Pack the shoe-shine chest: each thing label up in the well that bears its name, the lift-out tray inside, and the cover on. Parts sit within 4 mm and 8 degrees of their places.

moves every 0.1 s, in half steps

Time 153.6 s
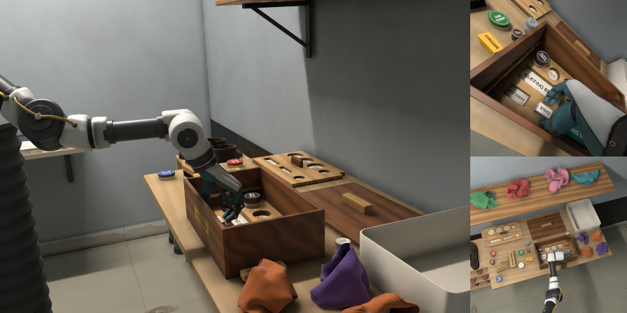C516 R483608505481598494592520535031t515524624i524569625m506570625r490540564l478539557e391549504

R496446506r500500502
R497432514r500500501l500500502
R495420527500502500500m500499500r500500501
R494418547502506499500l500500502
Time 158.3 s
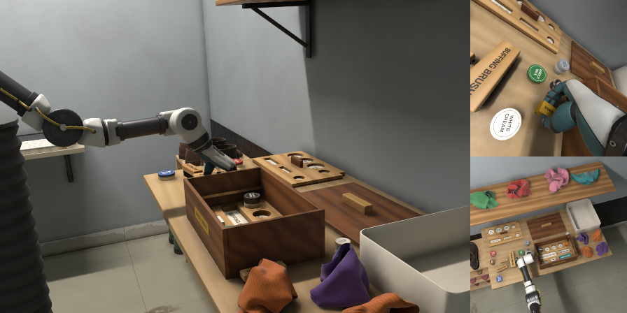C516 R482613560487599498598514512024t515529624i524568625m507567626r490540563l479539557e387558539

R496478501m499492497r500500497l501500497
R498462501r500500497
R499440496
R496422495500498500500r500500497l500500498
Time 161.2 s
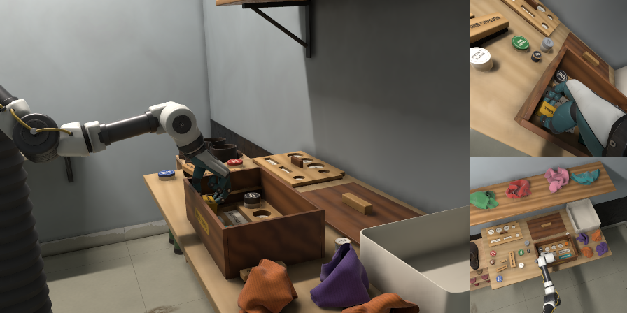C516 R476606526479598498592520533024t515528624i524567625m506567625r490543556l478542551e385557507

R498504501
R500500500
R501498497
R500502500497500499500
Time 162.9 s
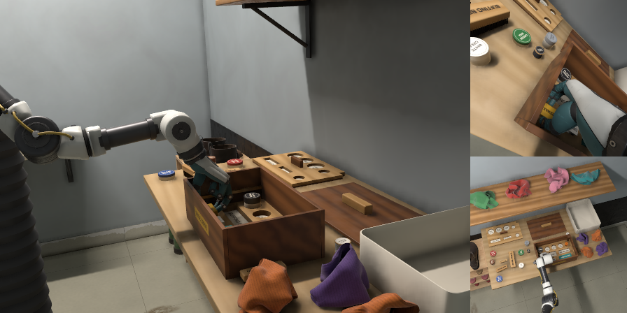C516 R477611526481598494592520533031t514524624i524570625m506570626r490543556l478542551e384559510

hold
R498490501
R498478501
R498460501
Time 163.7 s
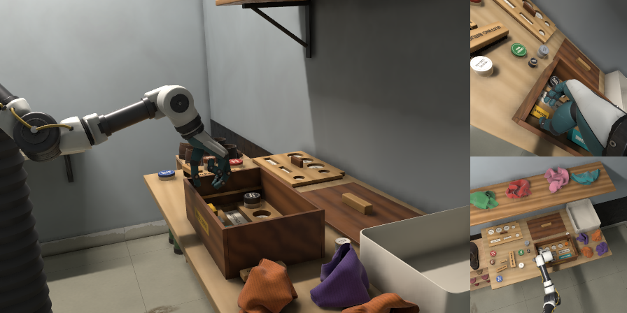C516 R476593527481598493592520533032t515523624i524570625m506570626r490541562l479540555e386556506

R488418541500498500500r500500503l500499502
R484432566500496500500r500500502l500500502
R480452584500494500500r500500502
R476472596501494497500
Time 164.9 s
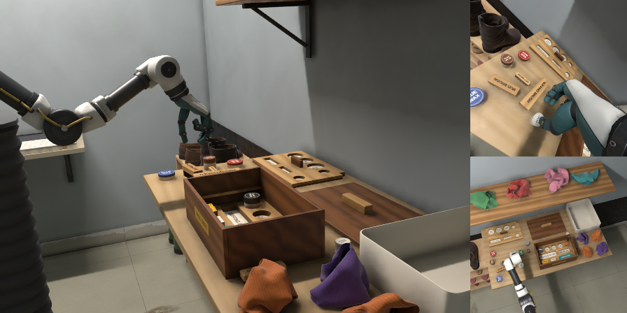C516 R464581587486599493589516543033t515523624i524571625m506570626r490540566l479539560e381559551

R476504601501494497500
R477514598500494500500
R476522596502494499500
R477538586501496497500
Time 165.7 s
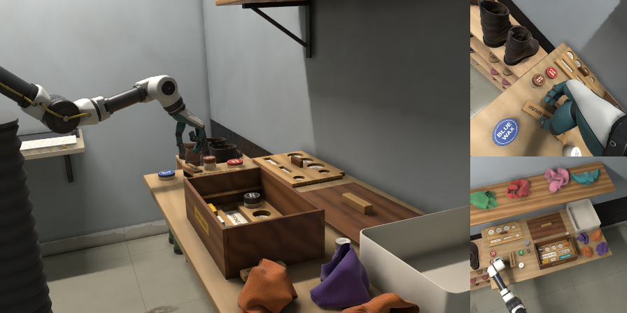C516 R457598617487599493586515548033t515523624i524571625m506570626r490540566l479539560e373554571

R496516501
hold
R498496501
hold
hold
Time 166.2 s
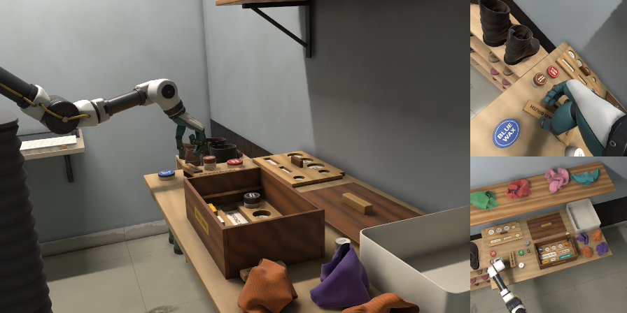C516 R457599617487599493586515548033t515523624i524571625m506570626r490540566l479539560e373554571

R498504501t500494500i500505500m500506500
R497514499499500498500
R497516499
R498516501i500502500
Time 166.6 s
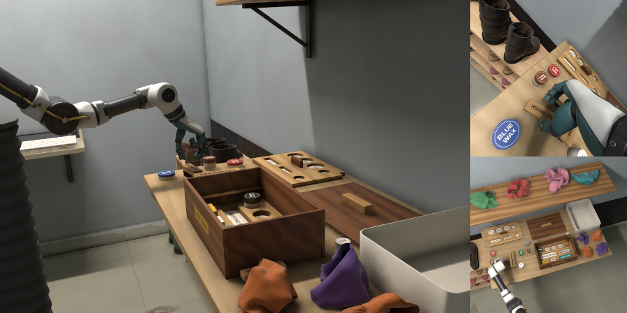C516 R457602617488599493586514548043t515518624i524576625m506576626r490540566l479539560e372555571

R498514501
R497516499
R497516499
R498518501
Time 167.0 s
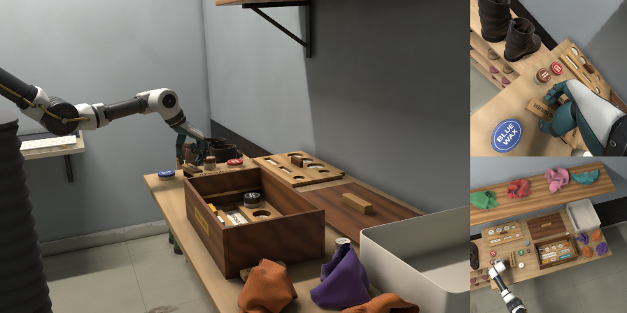C516 R457607617488599493586514548044t515517624i524576625m506576626r490540566l479539560e372555570

R498518501
R498518501
R498520501
R496518501
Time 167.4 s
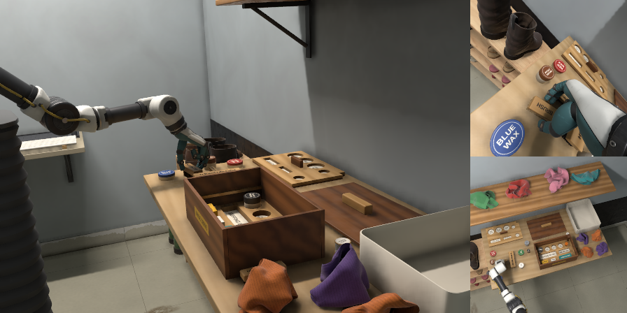C516 R457612617488599493586514548044t515517624i524576625m506576626r490540566l479539560e373555570

R496508501
R496500500
hold
hold
R498496501t500506500i500494500m500494500
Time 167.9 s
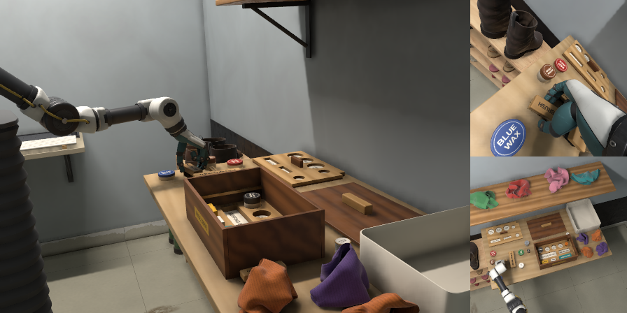C516 R457613617488599493586514548044t515517624i524576625m506576626r490540566l479539560e373555570

Rt500512500i500488500m500487500
Rt500512500i500488500
Rt500510500m500494500
Rt500503499i500499499m500498498
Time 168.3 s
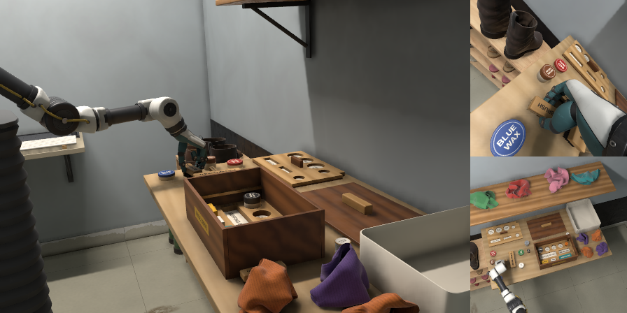C516 R457613617488599493587514548029t515524625i524568626m506568627r490540566l479539560e373555570

Rt501509497i499497498m500496497r500501498l500501498
Rt501514496i499495498m500493497r500500497l500500497
Rt501515496i499494498
R498494501i499493499m500492498r500500497l501500497
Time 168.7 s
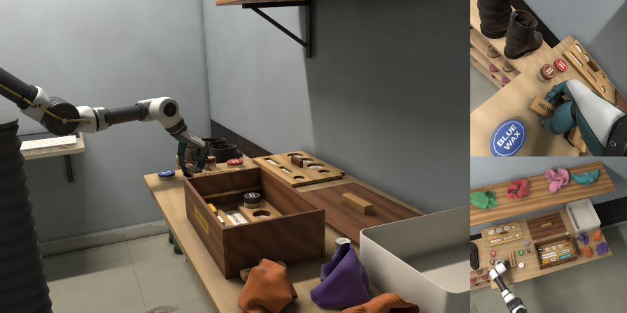C516 R457613617488599493586514548028t515525624i524568625m506568625r490540563l479539557e373555570

R498480501r500500497
R497464499l501501498
R498448494r500500497l500500498
R498434490
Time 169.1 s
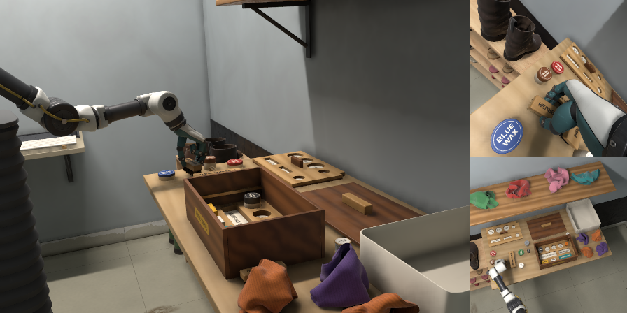C516 R457607617488599493587514548028t515525624i524568626m507568626r490540560l479540554e372556570

R502420476i499493498r500501497l500500498
R504416460500502500500
R506422442
R509434428500502500500r499501498l500501499
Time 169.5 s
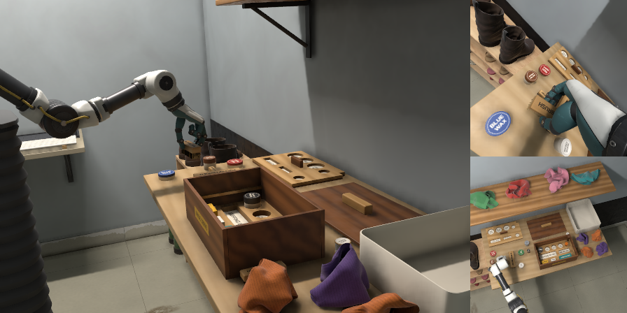C516 R458590608489599493587513547028t515525624i524568625m507568626r491541558l479540552e373557566

R513450414500504500500
R514464405
R514480401499504503500
R514488401r500502499l500501499
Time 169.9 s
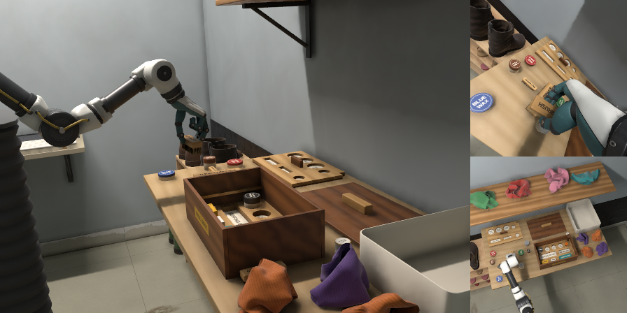C516 R462582588488599494588513545028t515525624i524568625m507568626r490541556l479541552e378561553

R513494403498504501500
R515494403500504500500
R515496403500504500500
R512496406500504500500
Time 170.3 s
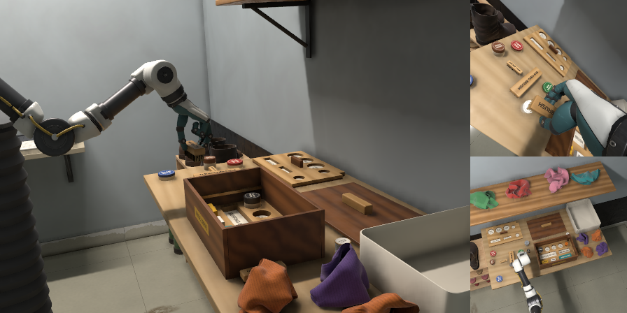C516 R465582567488599494589514543028t515525624i524568625m507568626r490543556l478542551e381563535

R512496417500504500500
R510496434500504500500
R503496463
hold
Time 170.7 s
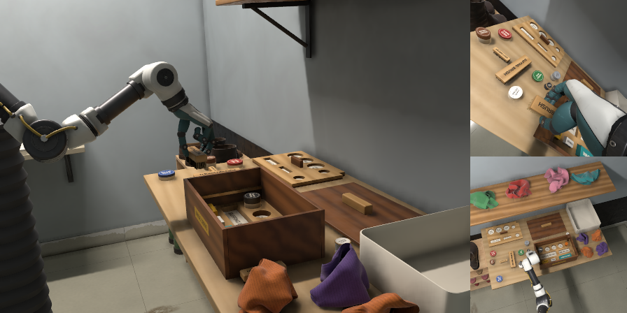C516 R468582552487599494590514540028t515525624i524568625m507568626r490543556l478542551e383562520

hold
hold
hold
B506495500
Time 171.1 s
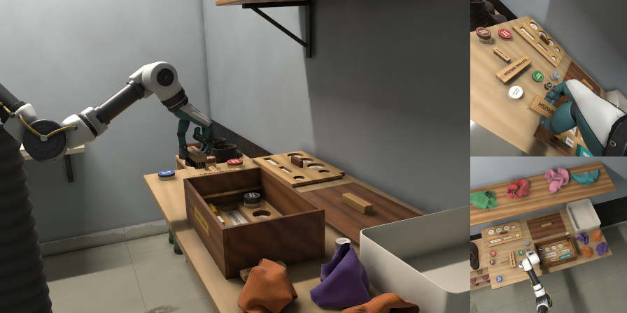C516 R468582552487599494590514540028t515525624i524568625m507568626r490543556l478542551e383562520

B516487500
B527480499
B533475499
B536472499
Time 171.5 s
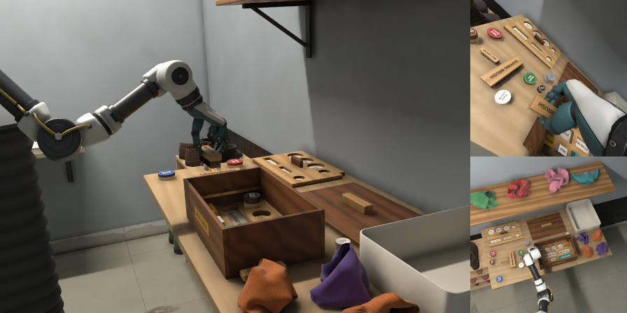C516 R480582550488599494591514540028t515525624i524568625m507568626r490543556l478542551e396562519

B534474499
B528479499
B518486500
B507495500
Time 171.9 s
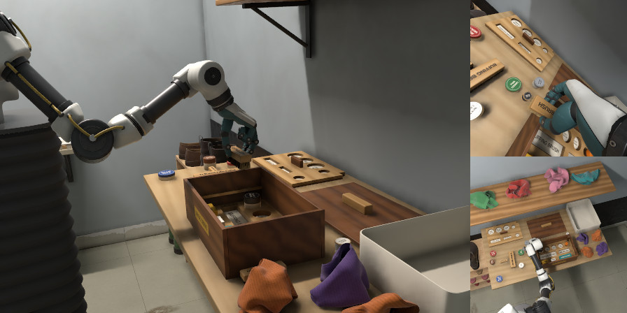C516 R497583549487599494591514540028t515525624i524568625m507568626r490543556l478542551e411562517

hold
hold
hold
hold
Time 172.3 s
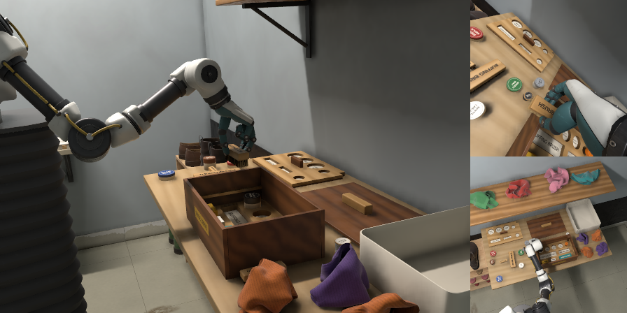C516 R495582549488599494591514540028t515525624i524568625m507568626r490543556l478542551e411562517

hold
hold
hold
hold
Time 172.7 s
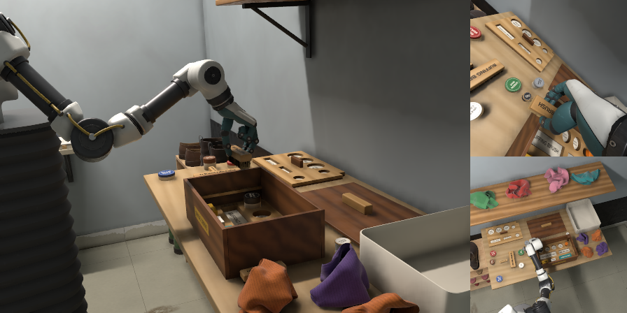C516 R496582549487599494591514540028t515525624i524568625m507568626r490543556l478542551e411562517

hold
R502496471
R508496441499502498500
R510496419499504498500
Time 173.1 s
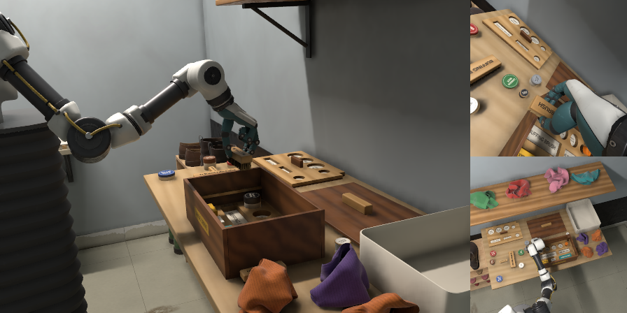C516 R497582543488599494591514539028t515525624i524568625m507568626r490543556l478542551e411561511

R510496407500504500500
R511494404499504498500
R512494401499504498500
R512496401499504498500
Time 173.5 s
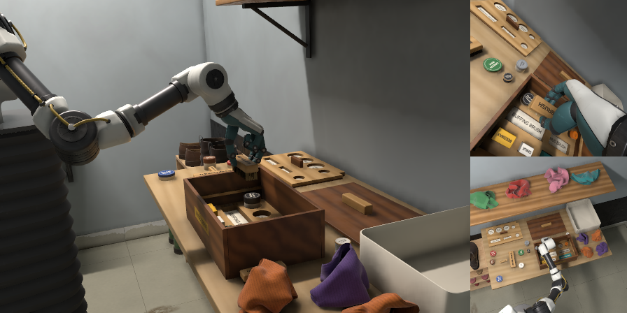C516 R500582522488599494592513537028t515525624i524568625m507568626r490543556l478542551e411553491

R514500401499504498500
R512508401499504498500
R511516404499504498500
R511530410499504498500
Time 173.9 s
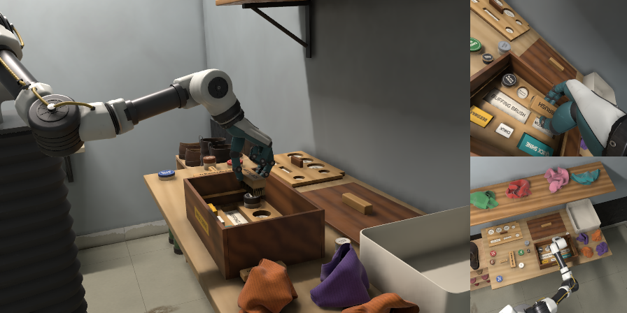C516 R503585500489599494593512534028t515525624i524568625m507568626r490543556l478542551e408543476

R510546419
R507562440499502498500
R504570458
R500566477
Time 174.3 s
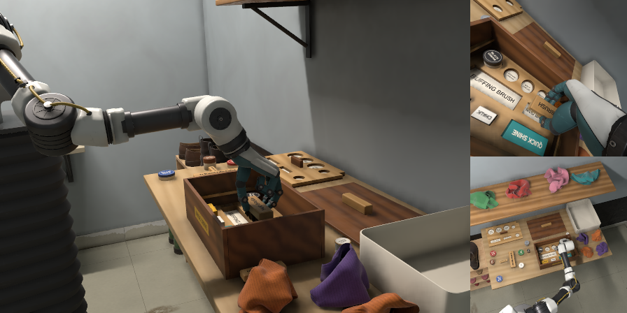C516 R506598485489599494594512532028t515525624i524568625m507568626r490543556l478542551e408544476

R499552492
R497528499
hold
R496496501
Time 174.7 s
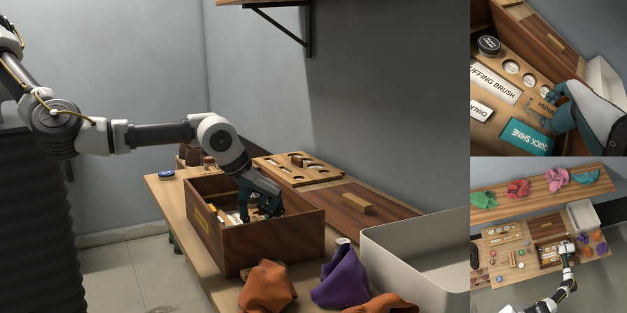C516 R506606484490599494594512532028t515525624i524568625m507568626r490543556l478542551e408547479

hold
hold
R499496503499502498500
R499498503499504498500
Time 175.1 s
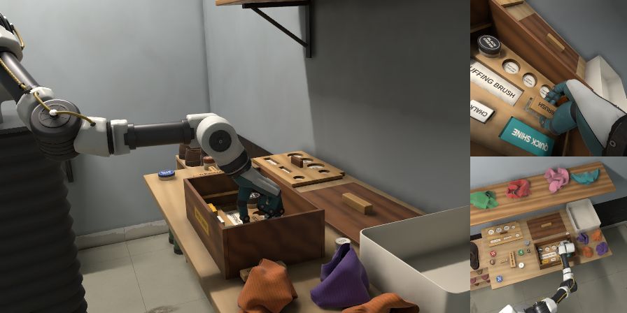C516 R506606484490599494594511532028t515525624i524568625m507568626r490543556l478542551e408547479

R498500501
R496502501t502514497i500494499m499492497
R496506501
R496510501
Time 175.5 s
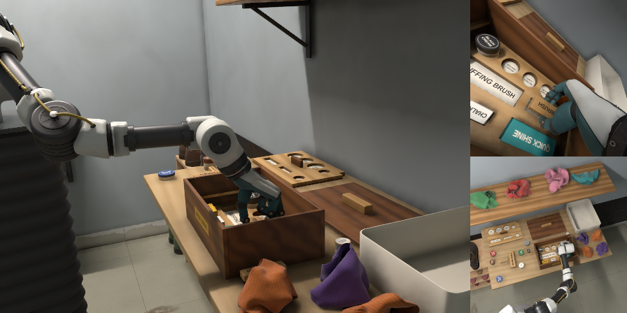C516 R506608484490599494595511531028t516525624i524568626m506568626r490543556l478542551e408548480

R498510501
R498508501
R498506501
R496504501
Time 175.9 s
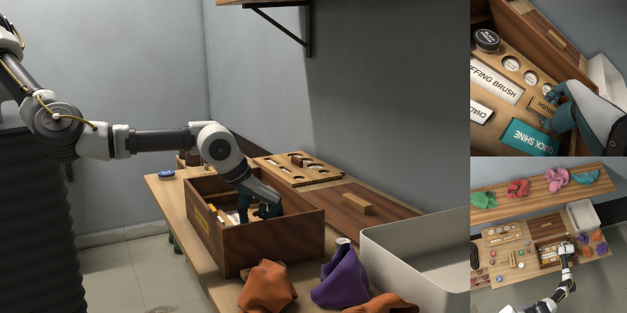C516 R506611484490599494595511531028t516525624i524568626m506568626r490543556l478542551e408549481

R496500501
hold
hold
Rt500507498i500496499m500496498
Rt500499500i500499500m500499500
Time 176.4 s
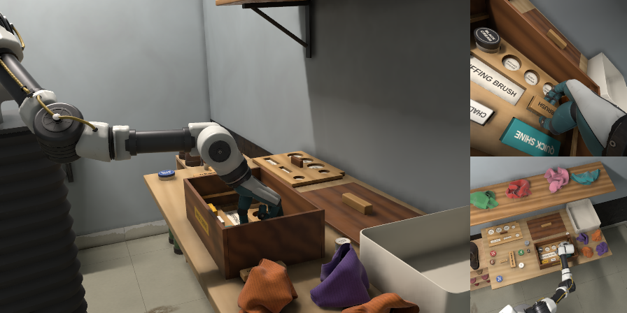C516 R506611484490599494595511531028t516525624i524568626m506568626r490543556l478542551e408549482

Rt500498500i500502500m500502500
Rt500496500i500505500m500504500
Rt500496500i500507500m500507500r500499502l500499501
Ri499504500m500505500r500497503l501497503
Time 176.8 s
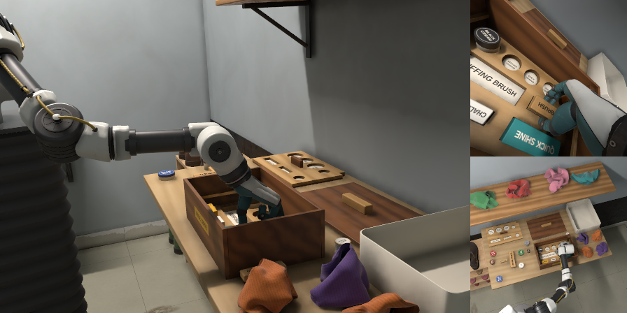C516 R506611484490599494595511531036t516521624i525572626m506572626r490543556l478542551e408549482

Rt500499500m500502500r500498506l501498505
Rr500499504
R499488503r500500503l500500502
R497476503r500500502l500501503
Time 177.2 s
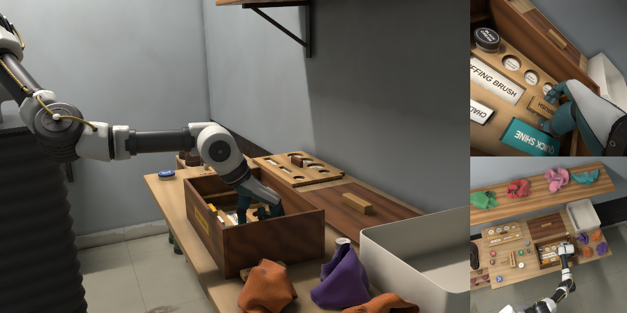C516 R506611484490599494595511531040t516520624i524574626m506574626r490541561l479539556e408549481

R496460506499498498500t499500500r500500502
R493448511499496498500r500500502l500500503
R489436523502490499500r500500502
R486426542504484499500r500500502
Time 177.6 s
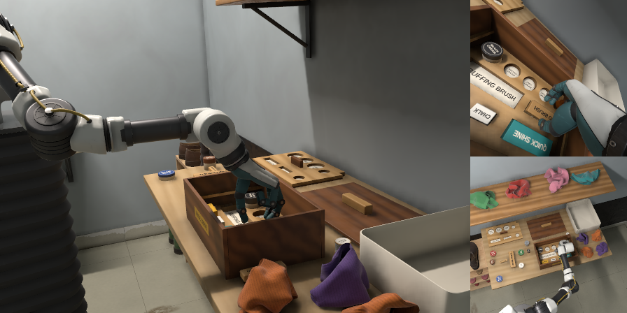C516 R505600487492599494593510534040t515520624i524574626m506574626r490541564l478540559e407545475

R481428563503476497500r500500502
R474442580503468497500l501500501
R471460588503466497500
R472472592505464496500
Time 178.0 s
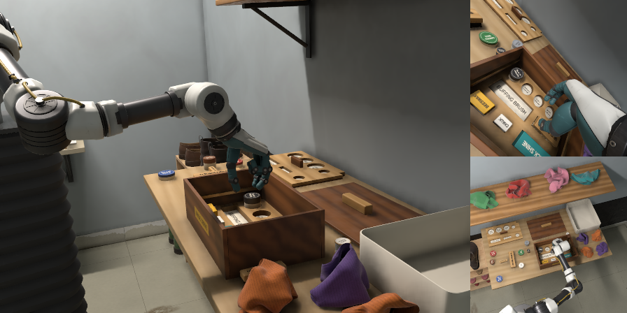C516 R501588503496600494584506554040t515520624i524574626m506574626r490540566l479539560e405541471

R474484591505464496500
R474490591505464496500
R472494592506464498500
R472496592506464498500
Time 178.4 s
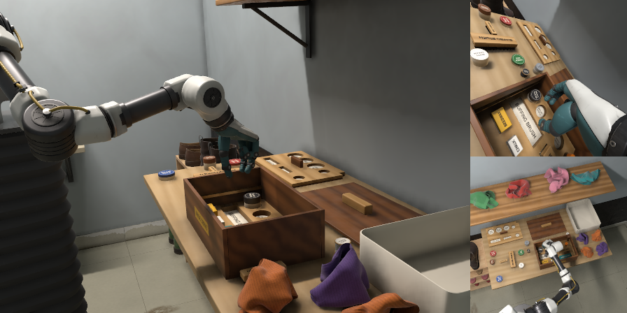C516 R496586520500600496569503572040t515520624i524574626m506574626r490541566l479539560e406547477

R472496592506464498500
R473498589506464498500
R473498589506464498500
R473496589506464498500
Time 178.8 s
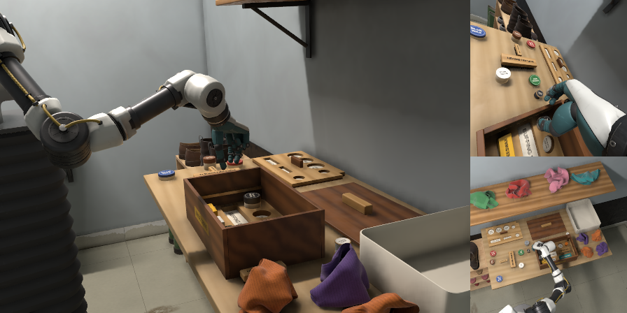C516 R490586542502600501543498590040t515520624i524574626m506574626r490541566l479539560e408556490

R473496589506464498500
R474496591506464500500
R473498589506466500500
R473498589506464500500
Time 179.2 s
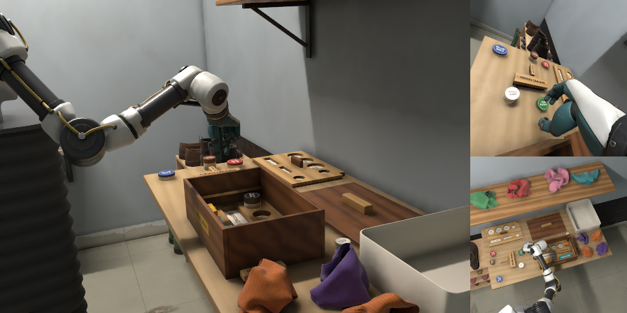C516 R484586562502600506517493598040t515520624i524574626m506574626r490541566l479539560e410561508

R473500587506464500500
R473500589506464500500
R475506588505466502500
R476512584505468502500
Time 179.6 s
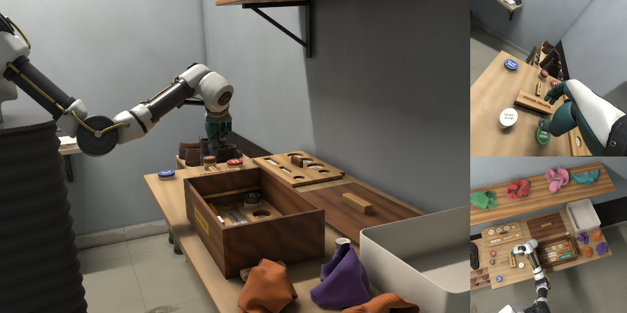C516 R480587579500599511493489599040t515520624i524574626m506574626r490541566l479539560e413561527

R478520572504472500500
R484528553504478500500
R489524532503486501500
R493510511
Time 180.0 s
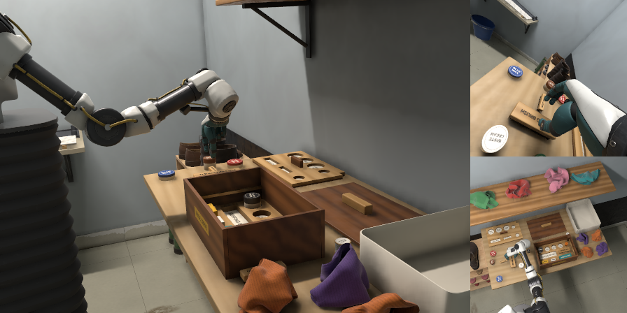C516 R476593593496599513475486596040t515520624i524574626m506574626r490541566l479539560e414558539

hold
R497496499
hold
hold
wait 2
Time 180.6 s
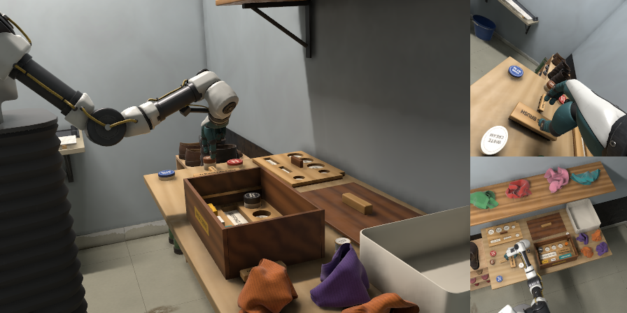C516 R476594594496599513474486595040t515520624i524574626m506574626r490541566l479539560e413559539

R498496501
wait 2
R498508501499500498500t500491500i500508499m500509499
R496516500
R494520500i500507500m500507500
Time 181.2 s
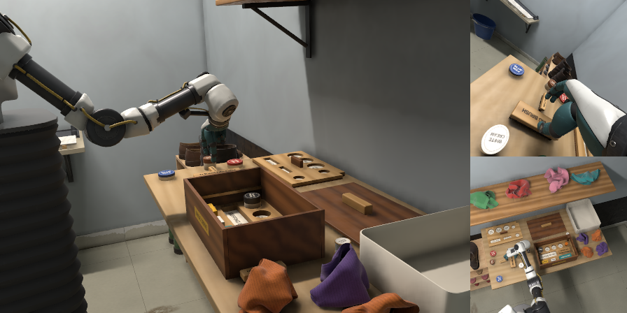C516 R476597594496599513474486596054t515513624i524581625m506582625r490541566l479539560e413559539

R496520500
R496522500
R498520501
R498520501
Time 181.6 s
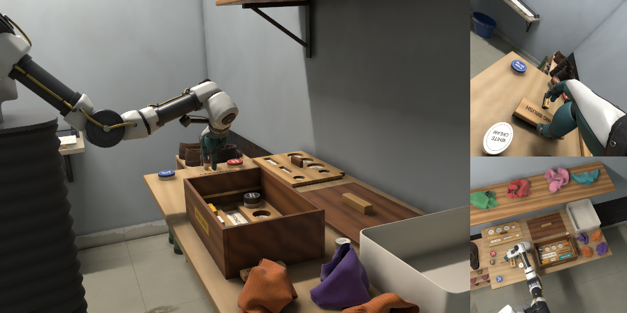C516 R476602594496599513474486596057t515511624i524583626m506583626r490541566l479539560e412559539

R498520501
R496520501
R496520501
R496522500
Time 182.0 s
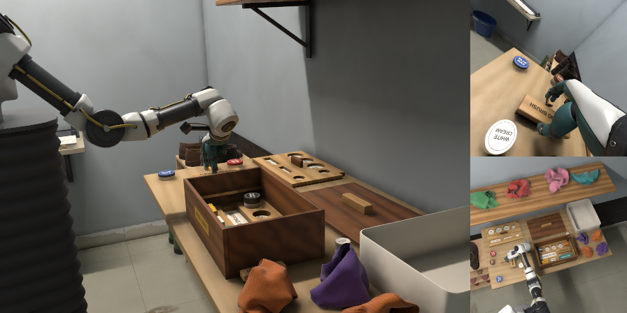C516 R475607594496599513474486596057t515511624i524582626m506583626r490541566l479539560e412559540

R498522501
R498522501
R498520501
R498512501
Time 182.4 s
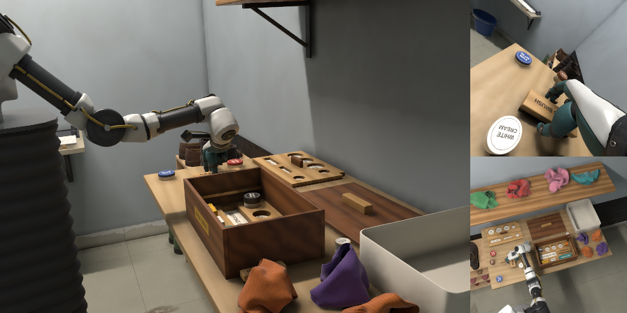C516 R476613594496599513474486596057t515511624i524582626m506583626r490541566l479539560e412559540

hold
hold
hold
Rt500507500i500494500m500494500
Rt500513500i500488500m500488500
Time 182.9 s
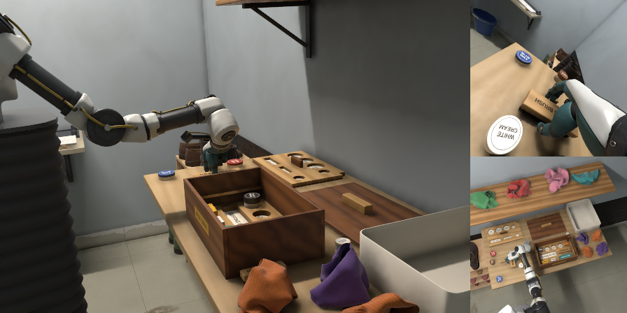C516 R476613594496599513474486596051t515514624i524580626m506580626r490541566l479539560e412559541

Ri500488500m500488500
Rt500503500i500496500m500496500
Rt501504499i500500499m500500499r500500499l500500499
Rt501510498i499498499m500498498r500500497l500500497
R497494499t501514498i499495499m500495498
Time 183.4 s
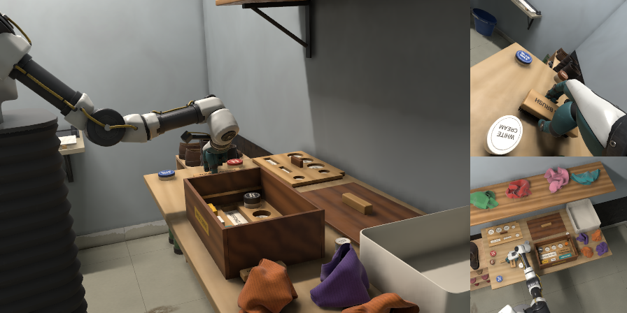C516 R476613594496599513474486596041t515519624i524575625m506575625r490541565l479539559e412559541

R497480499t501512498m500494498r500500497
R497462499t501513498i500491499m500492498r500500497l501501498
R497442499500502500500t501513498m500491498l501501498
R498428494500504500500r500500497l501501498
